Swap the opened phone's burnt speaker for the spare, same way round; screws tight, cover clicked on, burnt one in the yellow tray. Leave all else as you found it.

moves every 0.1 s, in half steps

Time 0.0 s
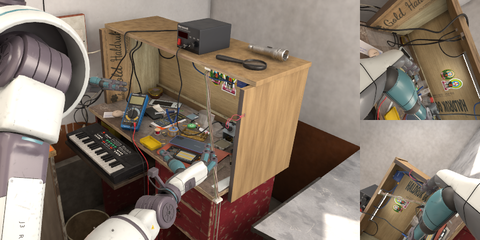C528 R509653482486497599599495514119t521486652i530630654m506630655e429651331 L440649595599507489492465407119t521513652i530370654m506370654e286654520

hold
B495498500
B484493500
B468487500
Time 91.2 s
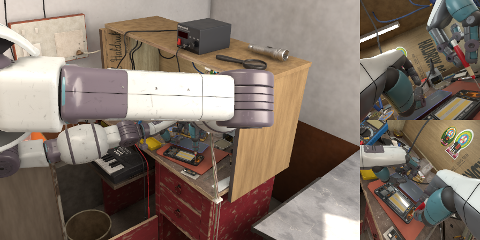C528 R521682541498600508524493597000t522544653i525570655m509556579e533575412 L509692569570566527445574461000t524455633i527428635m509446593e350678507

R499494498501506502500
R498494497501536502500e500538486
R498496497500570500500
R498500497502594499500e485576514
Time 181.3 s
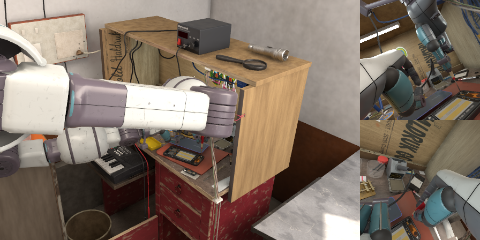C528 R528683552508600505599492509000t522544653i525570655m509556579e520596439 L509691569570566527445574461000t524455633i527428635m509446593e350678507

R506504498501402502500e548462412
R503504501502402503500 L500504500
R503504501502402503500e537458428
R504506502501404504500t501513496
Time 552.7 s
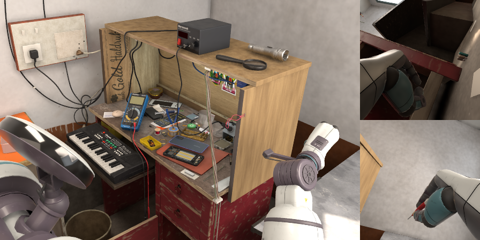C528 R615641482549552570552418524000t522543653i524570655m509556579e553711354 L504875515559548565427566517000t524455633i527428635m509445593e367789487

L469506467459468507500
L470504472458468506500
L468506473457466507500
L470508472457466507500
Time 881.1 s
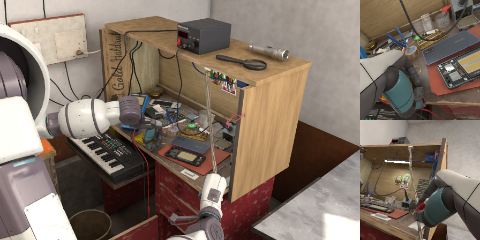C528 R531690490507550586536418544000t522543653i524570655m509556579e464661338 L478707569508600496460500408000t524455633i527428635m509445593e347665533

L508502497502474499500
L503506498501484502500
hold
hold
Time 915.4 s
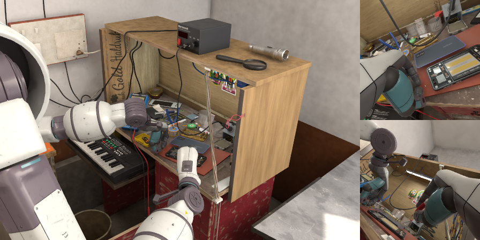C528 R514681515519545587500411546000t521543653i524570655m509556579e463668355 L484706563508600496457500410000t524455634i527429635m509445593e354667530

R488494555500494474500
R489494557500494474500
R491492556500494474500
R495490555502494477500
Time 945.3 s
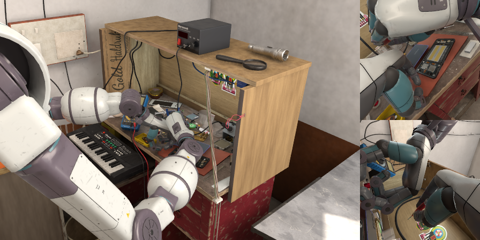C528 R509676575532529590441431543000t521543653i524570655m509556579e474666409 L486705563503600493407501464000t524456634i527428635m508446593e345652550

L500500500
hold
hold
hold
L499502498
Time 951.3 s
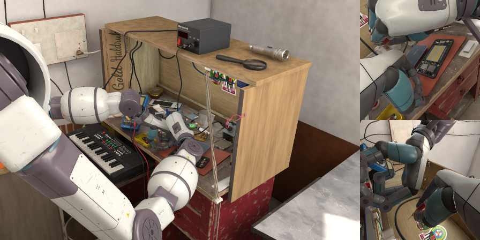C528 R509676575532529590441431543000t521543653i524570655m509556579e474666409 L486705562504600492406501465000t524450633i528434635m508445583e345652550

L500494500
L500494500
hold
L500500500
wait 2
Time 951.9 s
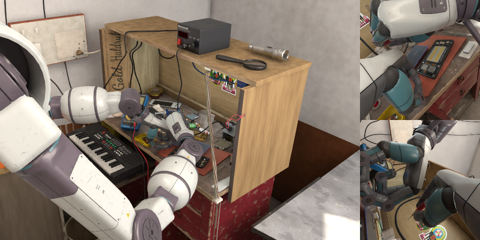C528 R509676575532529590441431543000t521543653i524570655m509556579e474666409 L486704562504600492406501465000t524450633i528434635m508445583e345652550

hold
L501500502502514499500
L504500502502526496500
L504502507501532494500
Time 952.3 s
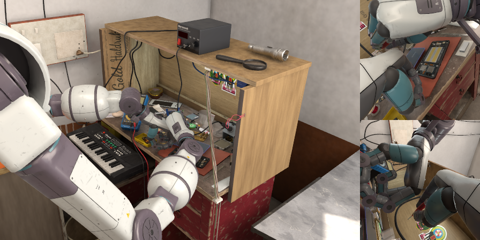C528 R509676575532529590441431543000t521543653i524570655m509556579e474666409 L487704562504600492403502476000t524450633i528434635m508445583e345650552

L503504505498532494500
L505500504498532494500
L505500504500532493500
L505502504500534493500
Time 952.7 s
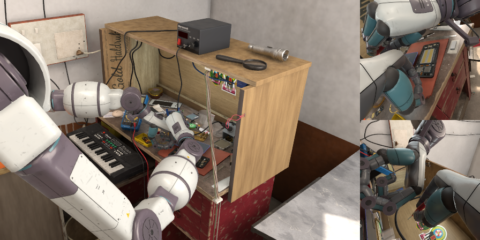C528 R509676575532529590441431543000t521543653i524570655m509556579e474666409 L488705563507599491400507498000t524450633i528434635m508445583e346646557

L503502505500532493500
L503502505500532493500
L505502504498530494500
L504504502498520497500
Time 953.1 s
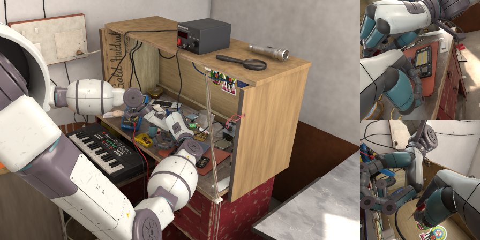C528 R509676575532529590441431543000t521543653i524570655m509556579e474666409 L489705564509599489403511520000t524450633i528434635m508445583e348643559

L503504501499508498500
L500506500500502500500
L500506500
L500504500
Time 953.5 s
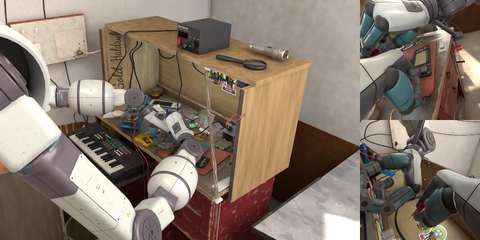C528 R509676575532529590441431543000t521543653i524570655m509556579e474666409 L489706564509599489403512522000t524450633i528434635m508445583e349643559

hold
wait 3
L500502500
L500504500
hold
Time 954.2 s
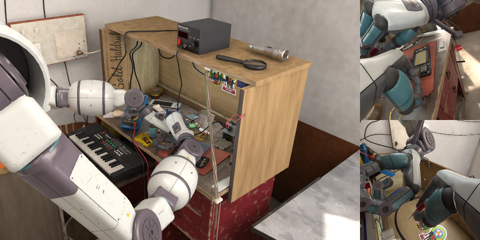C528 R509676575532529590441431543000t521543653i524570655m509556579e474666409 L489707564509599489403511522000t524450633i528434635m508445583e349643559

L500502500
L500502500
hold
L500502500
L500502500
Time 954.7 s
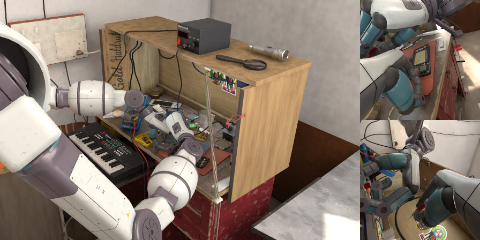C528 R509676575532529590441431543000t521543653i524570655m509556579e474666409 L489707564509599489403511522000t524450633i528434635m508445583e349643559

L500504500
hold
L500500500
hold
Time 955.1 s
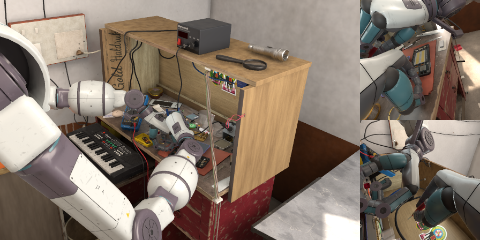C528 R509676575532529590441431543000t521543653i524570655m509556579e474666409 L489708564509599489403511522000t524450633i528434635m508445583e349643559

hold
hold
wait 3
Lt500499500i500501500
Lt500501500i500499500
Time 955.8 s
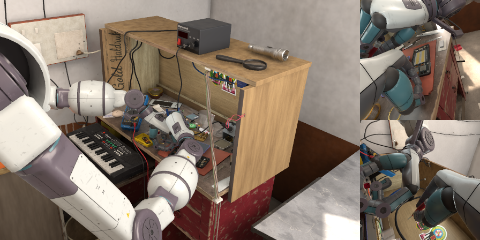C528 R509676575532529590441431543000t521543653i524570655m509556579e474666409 L489708564509599489403511522000t524450633i528434635m508445583e349643559

hold
Lt500502500i500498500
Lt500504500i499496500m500501504
Lt500504500
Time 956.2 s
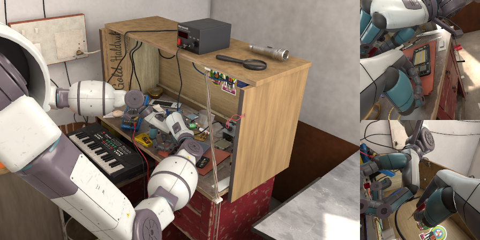C528 R509676575532529590441431543000t521543653i524570655m509556579e474666409 L489708564509599489403511522000t524452633i527431635m508445584e349643559

Lt500504500m500500503
Lt500503501i500499500
hold
Lt500502501
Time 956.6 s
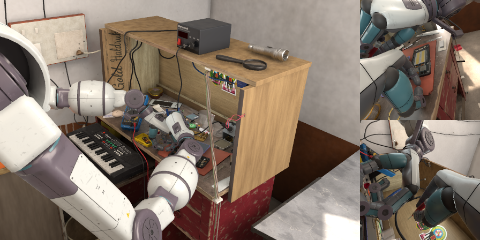C528 R509676575532529590441431543000t521543653i524570655m509556579e474666409 L489707564509599489403511522000t524455633i527429635m509446587e349643559

hold
hold
hold
hold
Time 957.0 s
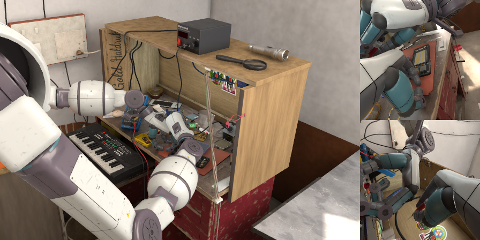C528 R509676575532529590441431543000t521543653i524570655m509556579e474666409 L489707564509599489403511522000t524455633i527429635m509445587e349643559

hold
hold
L500498500t501501502
hold
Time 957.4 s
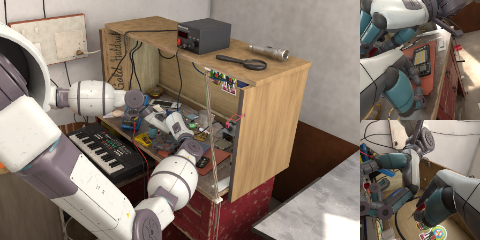C528 R509676575532529590441431543000t521543653i524570655m509556579e474666409 L489707564509599489403511522000t524455633i527429635m509445587e349643559

L500498500
L500496500t500501500
L500494500
L500492500t500499499m500500501
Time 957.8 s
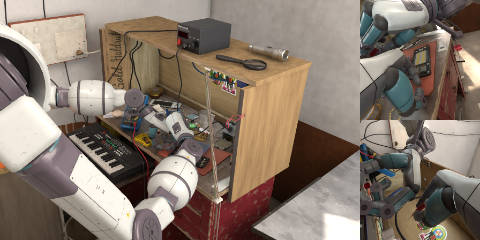C528 R509676575532529590441431543000t521543653i524570655m509556579e474666409 L489707564509599489403511522000t524456634i527429635m509445587e349643559

L498492501499498498500m500500503
L496490505498488489500
L495488510495478482500m500500503
L493488512495474477500m500500503
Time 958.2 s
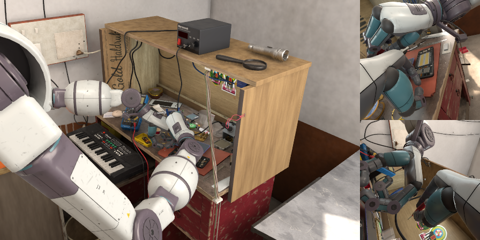C528 R509676575532529590441431543000t521543653i524570655m509556579e474666409 L489704565516598488403518514000t525455633i527429635m509446591e345644558

L494488513496472476500
L493488512496470476500
L495488510495472477500
L497492507497482485500
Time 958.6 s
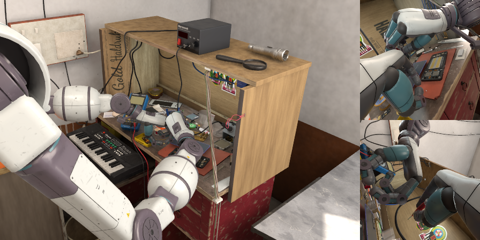C528 R509676575532529590441431543000t521543653i524570655m509556579e474666409 L488702567532594490405531496000t525455633i527429635m509446593e335649553

hold
L500502500
hold
hold
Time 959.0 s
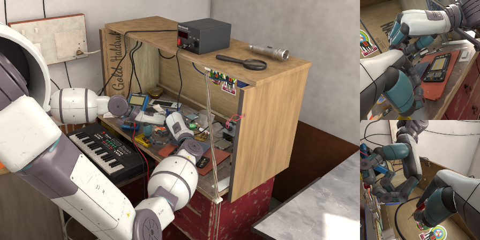C528 R509676575532529590441431543000t521543653i524570655m509556579e474666409 L488701568536593491407536491000t525455633i527429635m509446593e334650551

hold
hold
hold
hold
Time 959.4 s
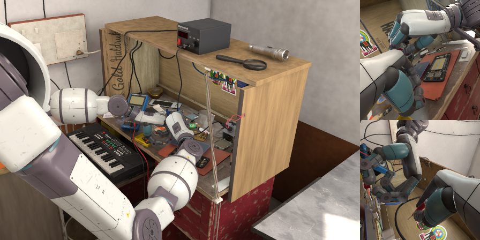C528 R509676575532529590441431543000t521543653i524570655m509556579e474666409 L488701568536593491407536491000t525455633i527429635m509446593e334650551

hold
hold
hold
hold
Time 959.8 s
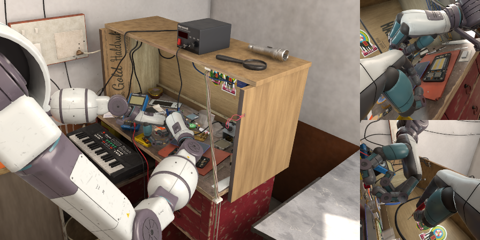C528 R509676575532529590441431543000t521543653i524570655m509556579e474666409 L488701568536593491407536491000t525455633i527429635m509446593e334650551

hold
hold
Li500499501
Lt515495503i499492507m500501505
Lt541476499i497456513m498488537
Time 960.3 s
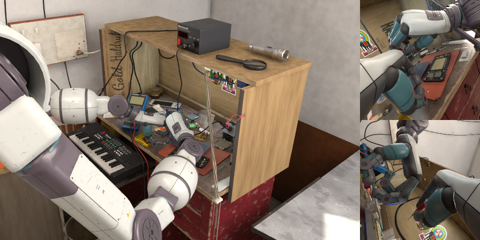C528 R509676575532529590441431543000t521543653i524570655m509556579e474666409 L488701568536593491407536491000t528454634i527426638m509446594e334650551

Lt554457485i501414496m496436561
Lt542442468i506417482m498382536
Lt511441460i510450478m500386495
Lt491457468i510483488m502435475
